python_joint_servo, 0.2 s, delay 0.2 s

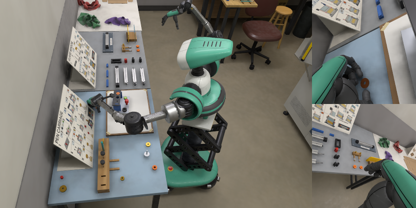R joints 124 93 -69 105 -87 97 -168, 404 -459 329, 0 1 -100, 100 0 0, 96, tips 15 -12 123, 21 106 124, 4 106 125, -13 107 122, -28 104 102. L joints 92 49 -94 75 98 -42 -17, 648 227 -16, 0 0 -100, -78 62 0, 18, tips 17 -24 106, 17 -71 107, 6 -44 75, -10 -40 66, -22 -39 60. Torso joints 199. Base. Camera -90 1158 1286, 22 -64 -73, -92 -38 6
right.servo_j([2.156, 1.630, -1.197, 1.834, -1.516, 1.699, -2.927])
right.gripper.move(0.096)
right.move_thumb(0.015, -0.012, 0.123)
right.move_index(0.021, 0.106, 0.124)
right.move_middle(0.004, 0.106, 0.125)
right.move_ring(-0.013, 0.107, 0.122)
right.move_little(-0.028, 0.104, 0.102)
left.servo_j([1.598, 0.848, -1.641, 1.302, 1.704, -0.735, -0.302])
left.gripper.move(0.018)
left.move_thumb(0.017, -0.024, 0.106)
left.move_index(0.017, -0.071, 0.107)
left.move_middle(0.006, -0.044, 0.075)
left.move_ring(-0.010, -0.040, 0.066)
left.move_little(-0.022, -0.039, 0.060)
torso.move(0.199)
base.move(0.000, 0.000, 0.000)

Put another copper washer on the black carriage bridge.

right.servo_j([2.156, 1.629, -1.197, 1.834, -1.516, 1.699, -2.927])
left.servo_j([1.593, 0.848, -1.641, 1.301, 1.704, -0.732, -0.305])
left.gripper.move(0.006)
left.move_thumb(0.018, -0.035, 0.106)
left.move_index(0.018, -0.060, 0.108)
left.move_middle(0.007, -0.044, 0.075)
left.move_little(-0.021, -0.039, 0.059)
base.move(0.000, 0.000, -0.001)
